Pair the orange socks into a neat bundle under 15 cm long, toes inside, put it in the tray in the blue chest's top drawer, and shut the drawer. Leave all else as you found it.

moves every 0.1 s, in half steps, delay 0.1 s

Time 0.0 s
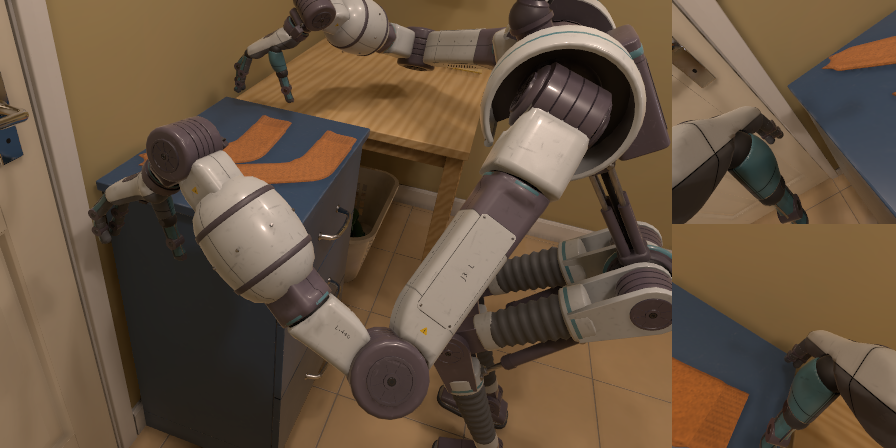C535 R465623574500600500406500533119t521486652i530630654m506630655e573605638 L427645434500600500594500467119t521513652i530370654m506370654e532654377

hold
B496501502
B487505507
B473510514
B460516521
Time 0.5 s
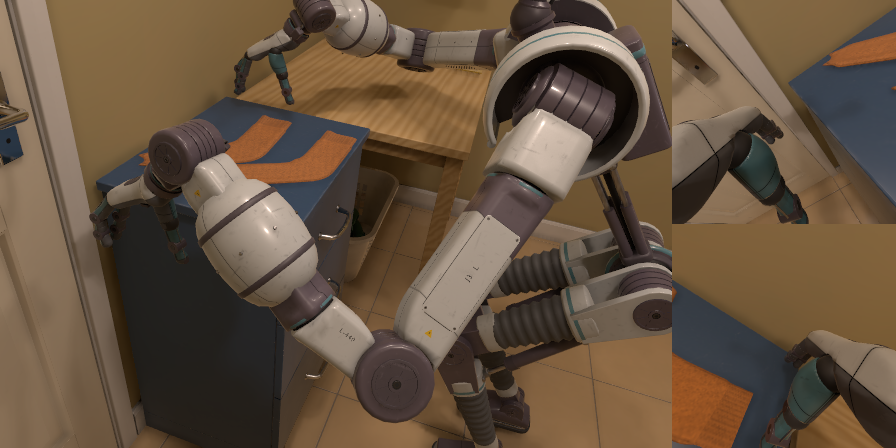C535 R466624571500600500405500532119t521486652i530630654m506630655e573605636 L429645431501600500595499468119t521513652i530370654m506370654e534654376

B448519527
B441522531
B438522533
B438522533
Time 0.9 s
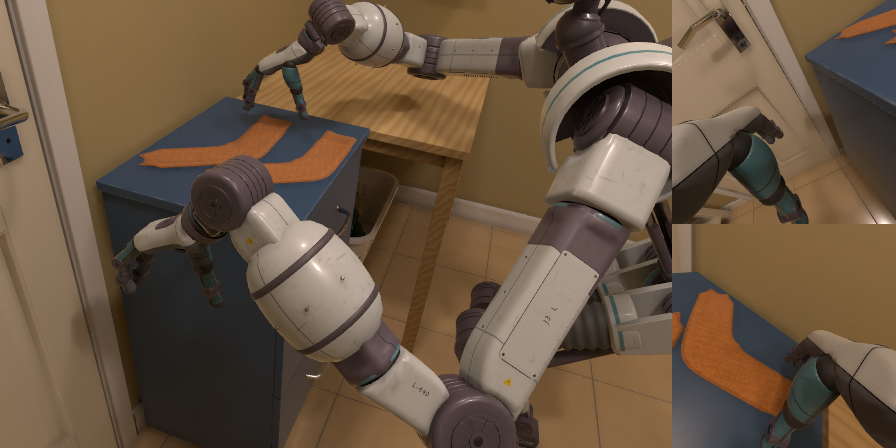C535 R479623539500600500403500524119t521486652i530630654m506630655e580605613 L455645396500600500597500476119t521513652i530370654m506370654e565654350

B442521531
B450518527
B460515521
B473510515
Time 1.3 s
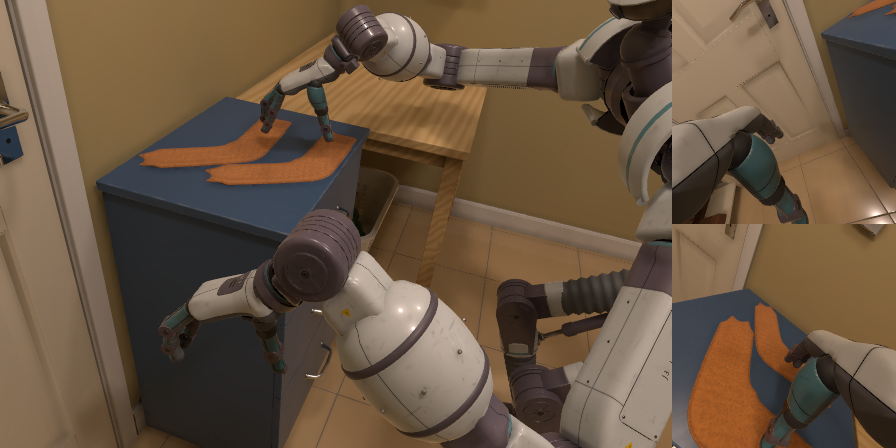C535 R491622514499600501401499517119t521486652i530630654m506630655e585605598 L478645370500600501599500483119t521514652i530370654m506370654e587654334

B487505507
hold
hold
hold
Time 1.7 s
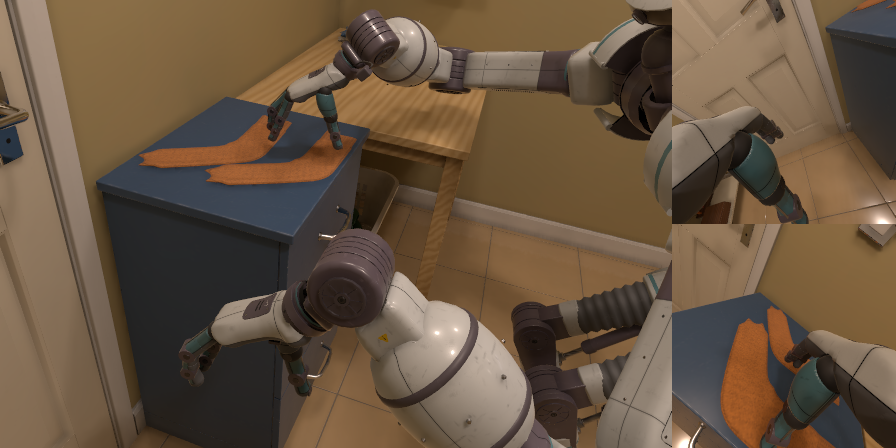C535 R495623508500600501401500515119t521486652i530630654m506630655e588605591 L483645364500600500599500485119t521514652i530370654m506370654e597654328

hold
hold
hold
hold
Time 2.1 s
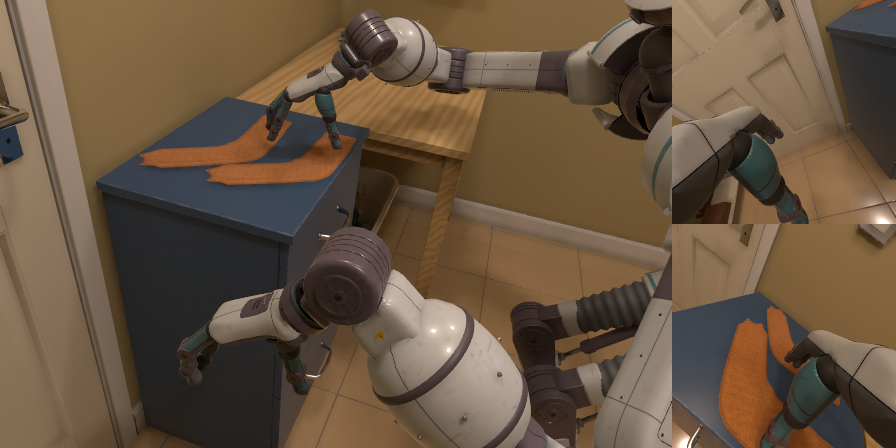C535 R494623509500600500401500515119t521486652i530630654m506630655e588605592 L483645364500600500599500485119t521514652i530370654m506370654e597654328

R505488508496500496500t500501500i500499500m500499500 Lt500499500i500501500m500501500
R515474517493500489500t500504501i500496501m500495500 Lt500496501i500504501m500505500
R528454530485502483500t500507501i500493501m500492500 Lt500493501i500507501m500508500
R537446541480502476500t500509501i500491501m500490500 Lt500491501i500509501m500510500
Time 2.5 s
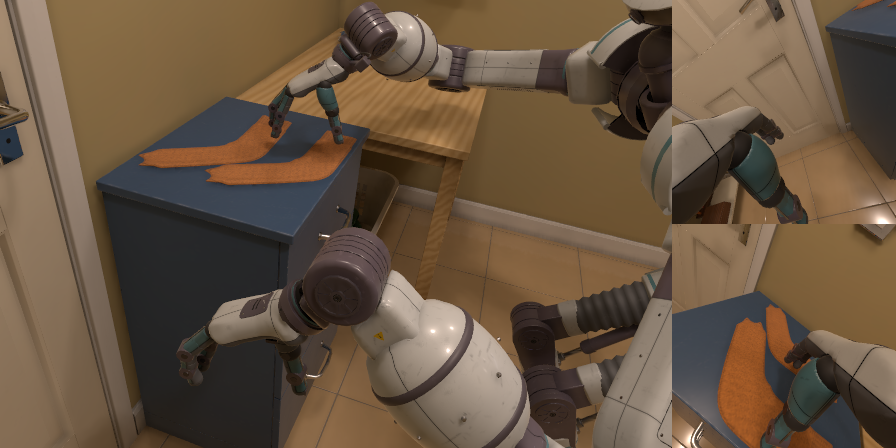C535 R497618511506600495401507515115t522490653i530625655m506626654e590602594 L483645364500600500599500485115t522510653i530375655m506374654e597654328

R550432554468506470500t500511500i500490500m500490500 Lt500489500i500510500m500510500
R562424561457512461500t500511500i500490500m500489500 Lt500489500i500510500m500511500
R570422561447520454500t500511500i500490500m500489500 Lt500489500i500510500m500511500
R570426557441526450500t500511500i500490500m500489500 Lt500489500i500510500m500511500
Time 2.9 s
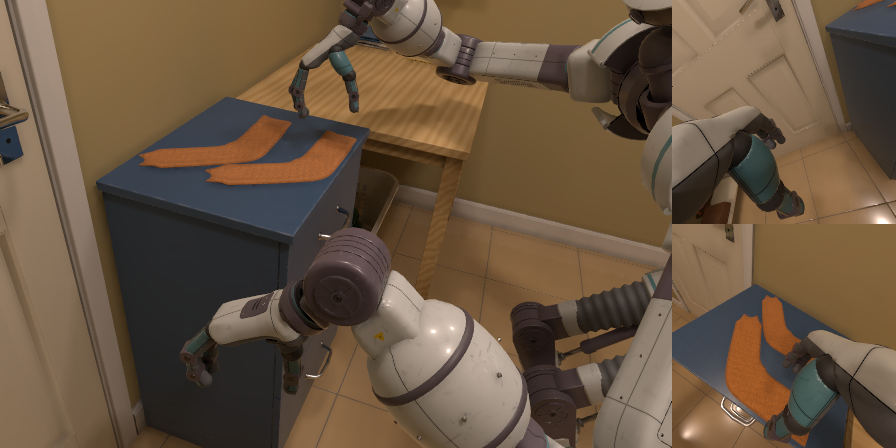C535 R508606520525593473406530517091t522502653i530614655m506614654e595599599 L483645364500600500599500485091t522498653i530386655m506386654e597654328

R565436547442532448500t500511500i500489500m500489500 Lt500489500i500511500m500511500
R555442538444536446500t500511500i500490500m500489500 Lt500489500i500510500m500511500
R548452528450538444500t500502500i500499500m500499500e546484529 Lt500498500i500501500m500501500
R539454521454540443500t500511499i500494499m500497499e548476532 Lt500489499i500506499m500503499
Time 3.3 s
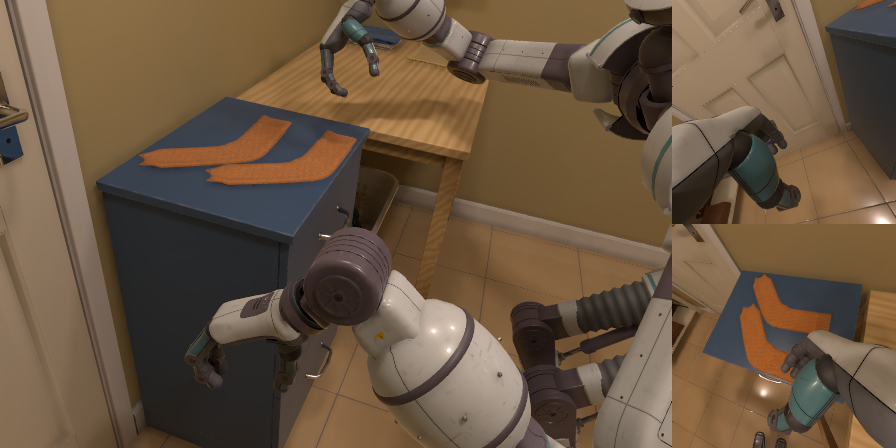C535 R522591527542558430431570516065t522515653i530601655m506600655e607597607 L483645364500600500599500485065t522484653i530399655m506400655e597654328

R531456516458542439500t500499500i500498500m500498500e542482525 Lt500501500i500502500m500502500
R525460512462542437500t500503500i500496500m500495500 Lt500497500i500504500m500504500
R516464507465542433500t500506500i500495500 Lt500494500i500505500m500503500
R510466501467540431500t500501500i500499500m500499500 Lt500499500i500501500m500501500
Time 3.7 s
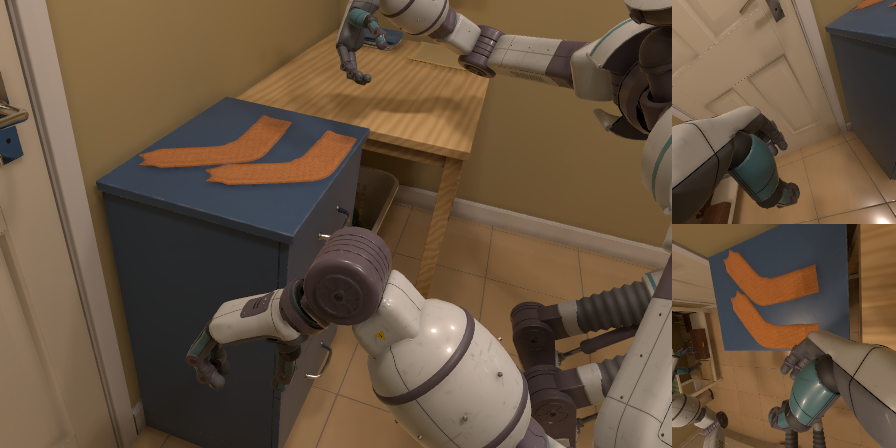C535 R527580528534519408470595509058t522519653i530597655m506597654e614595611 L483645364500600500599500485058t522481653i530403655m506402654e597654328

R502468498469538430500 Lt500496500i500503500m500502500
R498468496471538432500 Lt500503500i500498500m500500501
R495472492473538432500e523498510
R491474487473538432500e524506508
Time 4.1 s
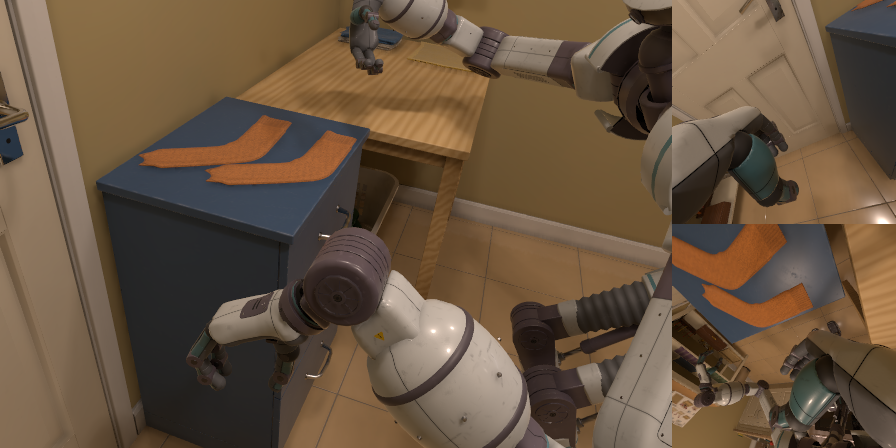C535 R526573527509489401518598491058t521519653i530597655m506598654e618595612 L483645364500600500599500485057t522480653i530403655m506403655e597654328

R485478485471538432500
R479480482471538432500 L500496500m500500499
R473482480471538432500 L500468500
R470484476471538434500 L500434500
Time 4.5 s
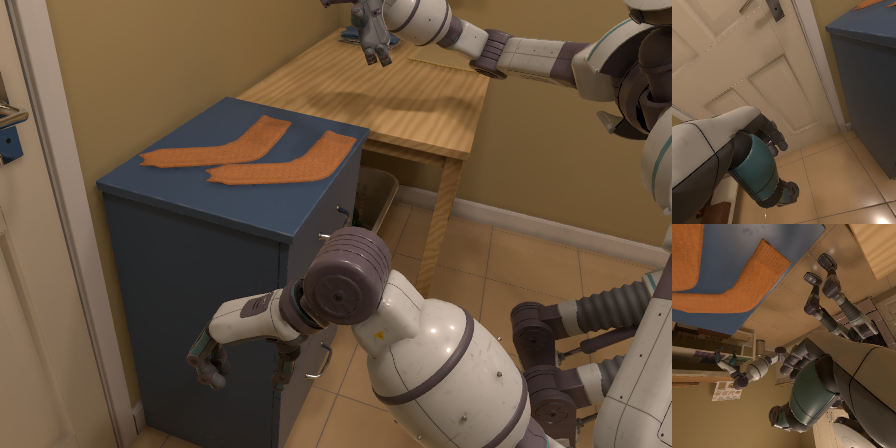C535 R522568524479475406551580467058t521519653i530597655m506598654e622597613 L483644364500600500599500485058t522481653i530403655m506403655e597654328

R464488473469540434500 L500404500
R460494469469540436500 L498396506500502500500
R454498467467538435500 L492412533500510500500
R450502466465538435500e514496505 L485438565500518500500
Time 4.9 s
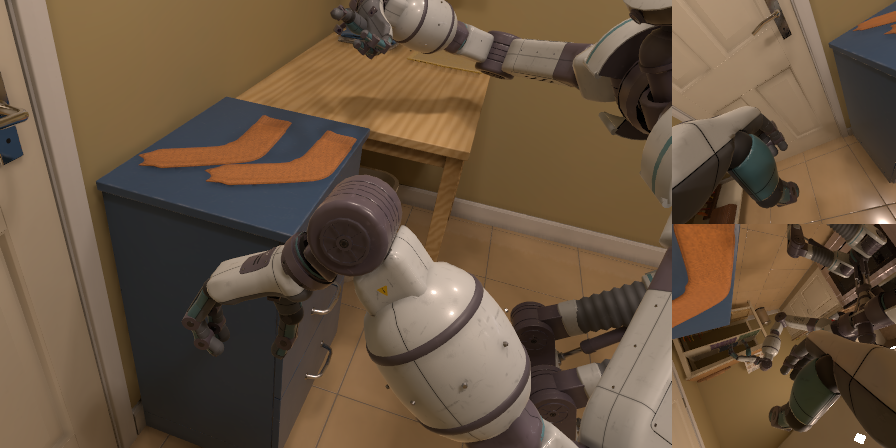C535 R513566519443475422566541438058t521519653i530597655m506598654e626597615 L483626365500600500599500484058t522481653i530403655m506402654e588647326

R446506466463538435500 L481466591500526498500
R444510466462538437500 L478484603500532500500
R441518462460538439500 L478494611500534500500e446498556
R438524463458538441500 L478496611502532500500e445500560
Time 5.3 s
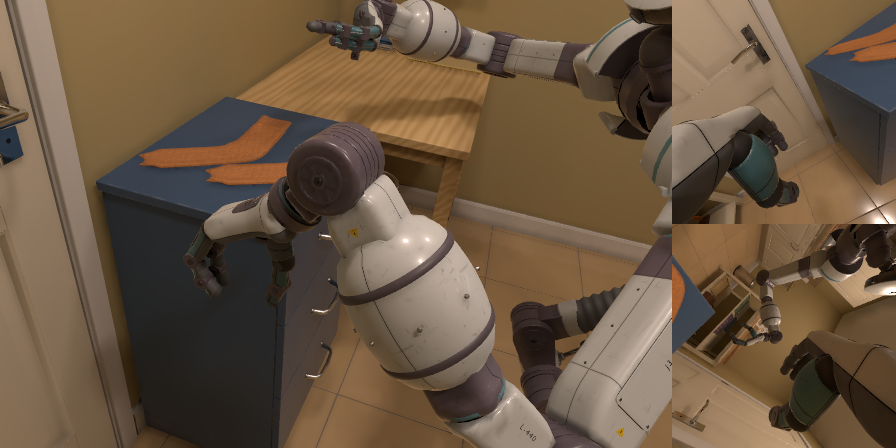C535 R500567513417490445555494417058t521519653i530597655m506598654e627597615 L479620383500600499594500466058t522481653i530403655m506402654e576642332

R442530466456538443500 L478496611502532500500e447496560
R446536472454540445500 L478496611502532500500e449494560
R454540477454542447500 L478494611502534502500e451490563
R463544485458544445500 L478494611502534502500e453490565
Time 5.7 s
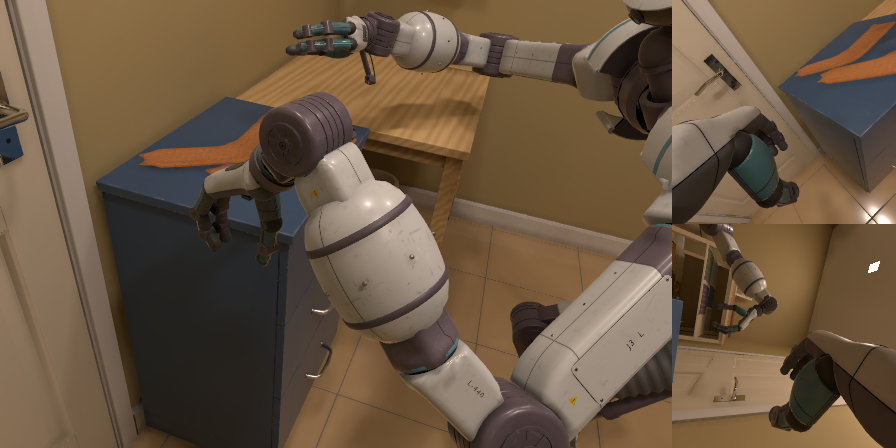C535 R488575508406514469521451416058t521519653i530597655m506598654e623597614 L475619405501600500584499446058t522481653i530403655m506402654e565641344

R478546498464544441500e482444505 L478496609500534502500
R491546513470544440500e487428509 L478498609500536500500
R508554531473544436500e499426512 L480498607502538500500
R519556543475544434500 L480498605502538500500
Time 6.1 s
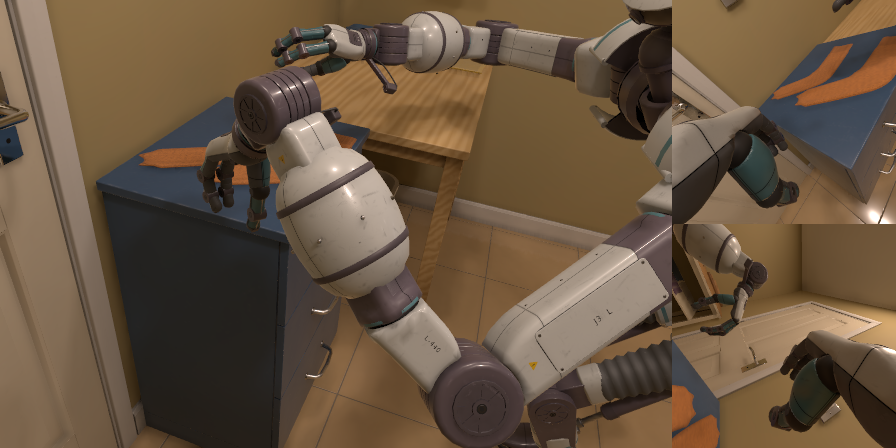C535 R484586509412547489472432432058t521519653i530597655m506598654e619589614 L470618427501600499568499427058t522481653i530403655m506402654e555638358

R532560550477544432500 L480500603502534500500
R542564555479544434500 L479502603500528500500
R552568562479548434500 L478504605500522502500
R556570562481550436500 L478506609502520502500
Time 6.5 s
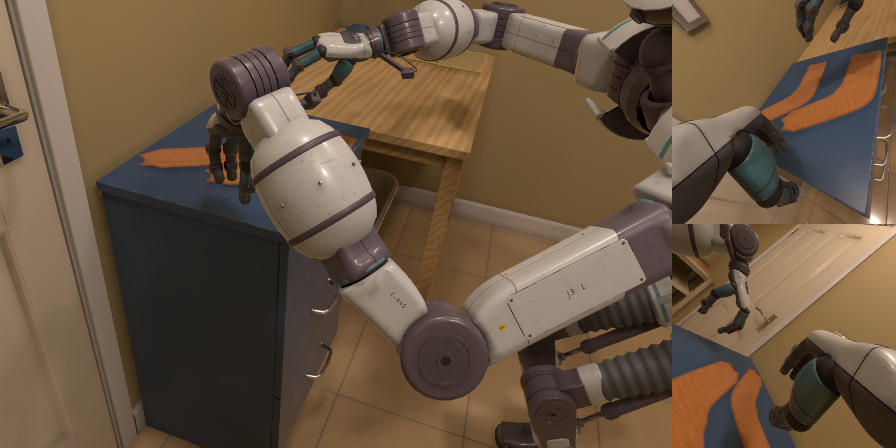C535 R494602522446584502422450463058t521519653i530597655m506598654e621577616 L465618451501600499548499412058t522481653i530403655m506402654e545632375

R559570564482552439500e506482504 L480510611502520502500
R560570562484552443500e506484504 L478514609502522500500
R554562558488546451500 L480516605500522500500
R547552548491540459500 L481514597500522502500e478466561
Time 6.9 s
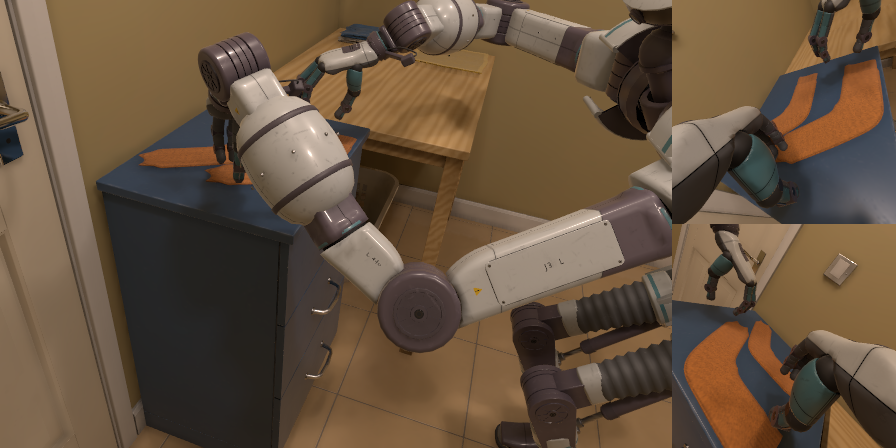C535 R507617534483598503401483498058t521519653i530597655m506598654e623575617 L461621473501600500534499406058t522481653i530403655m506402654e540627391

R533540537492530469500 L484514579500518502500e479464535
R524528524495522480500 L488510557502514502500e481464513
R511514513499512488500 L492504529e490478501
L497502508
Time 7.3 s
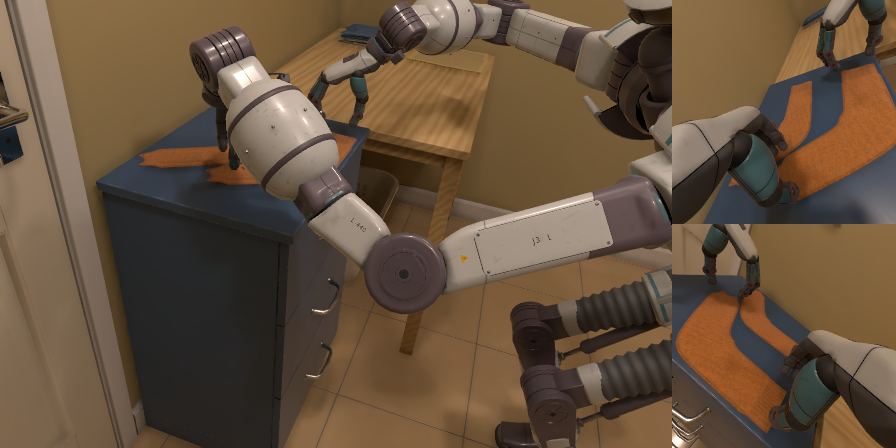C535 R514623540499600500401499515058t521519653i530597655m506598654e623575617 L458623486500600499524499403058t522481653i530403655m506402654e536620396

hold
hold
hold
hold
R500504498500502500500 L500504498
